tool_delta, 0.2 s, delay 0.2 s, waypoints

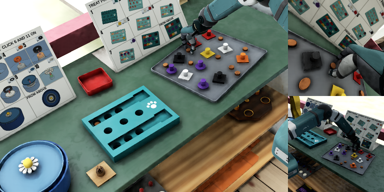R 102 947 1281, 0 100 0, -49 0 87, 18, tips 15 23 124, 15 69 125, 7 44 74. Camera 1785, -6 68 73, 100 9 0

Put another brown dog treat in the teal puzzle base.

R500500501500500499489t501508500i500492500m500500500
